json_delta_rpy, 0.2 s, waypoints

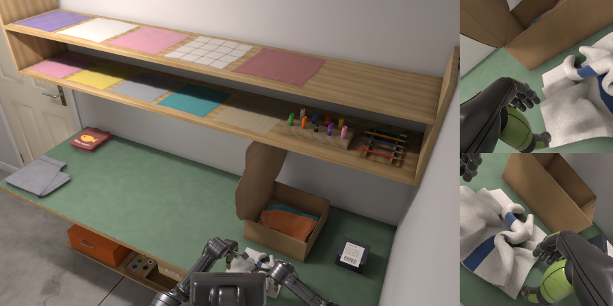R 532 81 55, 2 0 -100, 96 28 2, 52, tips 15 13 125, 21 80 125, 4 80 125, -13 80 122, -28 82 109. L 522 290 60, 4 -1 -100, -98 -21 -4, 51, tips 15 -14 124, 21 -80 126, 4 -80 125, -13 -80 122, -28 -82 109. Base. Camera -407 -263 1384, 70 42 -58, 52 -85 0

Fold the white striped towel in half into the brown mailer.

{"right": {"position": {"x": -0.4, "y": 0.5, "z": -18.3}, "rotation": {"roll": -0.4, "pitch": 0.1, "yaw": -0.8}, "grip": 0.55, "thumb": {"thumb_x": 0.1, "thumb_y": -0.2, "thumb_z": 0.0}, "index": {"index_x": 0.0, "index_y": 0.4, "index_z": 0.0}, "middle": {"middle_x": 0.0, "middle_y": 0.1, "middle_z": 0.0}, "ring": {"ring_x": 0.0, "ring_y": -0.1, "ring_z": 0.0}, "little": {"little_x": 0.0, "little_y": -0.2, "little_z": 0.0}}, "left": {"position": {"x": -0.6, "y": 0.5, "z": -21.5}, "rotation": {"roll": -0.3, "pitch": 0.7, "yaw": -2.5}, "thumb": {"thumb_x": 0.2, "thumb_y": 0.0, "thumb_z": 0.0}, "index": {"index_x": 0.0, "index_y": -0.2, "index_z": 0.0}, "middle": {"middle_x": 0.1, "middle_y": 0.2, "middle_z": 0.0}, "ring": {"ring_x": 0.0, "ring_y": 0.1, "ring_z": 0.0}, "little": {"little_x": 0.1, "little_y": 0.2, "little_z": 0.0}}}
